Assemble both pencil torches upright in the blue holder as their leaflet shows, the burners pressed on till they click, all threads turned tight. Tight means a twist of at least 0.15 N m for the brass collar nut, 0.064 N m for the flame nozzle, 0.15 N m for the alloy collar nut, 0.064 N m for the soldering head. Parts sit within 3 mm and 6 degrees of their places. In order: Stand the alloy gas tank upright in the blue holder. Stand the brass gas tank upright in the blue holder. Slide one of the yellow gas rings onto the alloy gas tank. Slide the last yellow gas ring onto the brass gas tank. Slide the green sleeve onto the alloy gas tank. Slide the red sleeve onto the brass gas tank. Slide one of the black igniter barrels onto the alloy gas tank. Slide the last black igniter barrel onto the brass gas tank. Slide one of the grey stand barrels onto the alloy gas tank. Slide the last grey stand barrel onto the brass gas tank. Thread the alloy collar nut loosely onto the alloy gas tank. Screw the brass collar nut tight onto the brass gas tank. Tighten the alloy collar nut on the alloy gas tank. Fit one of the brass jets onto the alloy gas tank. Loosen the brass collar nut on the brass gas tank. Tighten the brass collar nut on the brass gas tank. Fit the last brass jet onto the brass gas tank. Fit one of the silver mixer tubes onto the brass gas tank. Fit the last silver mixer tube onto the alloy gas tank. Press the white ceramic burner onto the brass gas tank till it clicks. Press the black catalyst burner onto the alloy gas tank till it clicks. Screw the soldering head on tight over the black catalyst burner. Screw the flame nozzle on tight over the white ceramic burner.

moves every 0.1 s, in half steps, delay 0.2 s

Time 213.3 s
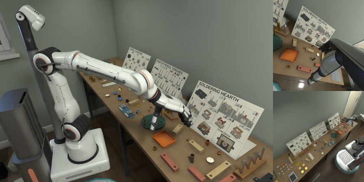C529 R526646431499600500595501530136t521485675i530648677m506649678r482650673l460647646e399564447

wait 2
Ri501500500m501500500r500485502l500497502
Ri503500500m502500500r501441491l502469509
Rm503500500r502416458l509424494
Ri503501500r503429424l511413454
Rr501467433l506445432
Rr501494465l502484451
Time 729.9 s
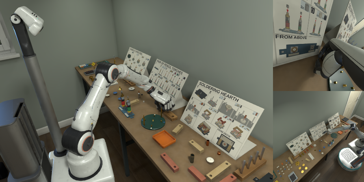C529 R538708546511599499593489464005t524548654i525586657m509562605r486557594l470555585e454594476

Rt500498500i500499500
Rt500500499i500498498m500500498r500501498l500501498
Rt500501499i500498498m500499495r500500496l500500496
Rt500503499i500497499r500500496l501500496
R500496498m500500495r500500496l501501496
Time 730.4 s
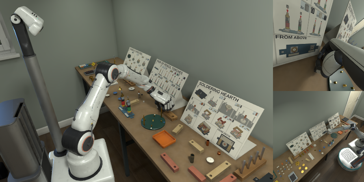C529 R538708546511599499593489464000t524550654i526581656m509562605r486557593l470556584e454594476

R500490498m500500495r500500496l501501496
R500486498t500503499r500501496
R500482498i500498499m500501496r500501497l500501497
R497472497r500501498
R495458495t501503499m500501498r499502498
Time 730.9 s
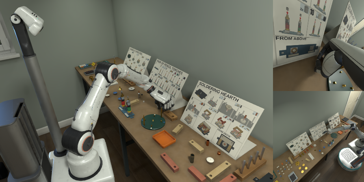C529 R538706546511599499593489464000t524552654i526579656m509561597r486557587l470557578e453594476

R484450496t500502500i500499500
R466452494m500500501r499501500l500500501
R440452492500500502500t500502499
R420448493501498504500i500497499m500500502r500500501
R409444491501498506500
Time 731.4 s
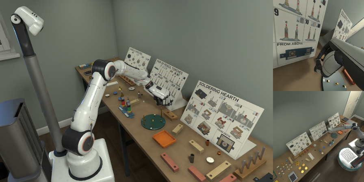C529 R533695546511599500593489464000t524553655i526579657m509562595r486559585l469558577e448586471

R405442490501498506500
R403440489501496506500t501503499
R401440489499496506500
R403442489499498506500m500500499r500501499
R403440491499498506500l501500499
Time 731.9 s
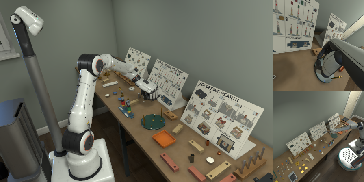C529 R507679544508600502594493467000t524553654i526579657m509562596r486559585l469558577e435574459

R403440491500498508500m500500498
R405444490500498508500r500500499
R413448490499496506500
R428456491499496506500
R447476494
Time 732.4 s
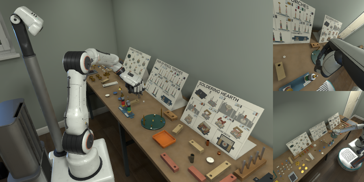C529 R481664542504600504595497469000t525553655i526579657m510562594r486559584l469558576e425568447

R466498496
R481520498
R494530499
R500526498
R501510498500500502500
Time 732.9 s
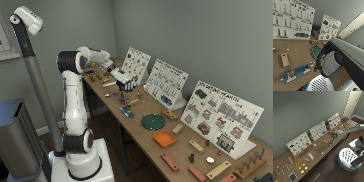C529 R471661541502600503595499470000t525553655i526579657m510562594r486559584l470558576e423568445

hold
hold
hold
hold
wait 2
R497504497500500492500
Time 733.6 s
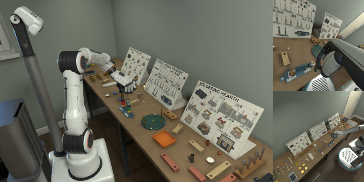C529 R471665541501600503595500470000t525553655i526579657m510562594r486559584l470558576e424568446

R497508497501500485500
R499508496
R503506495
hold
hold
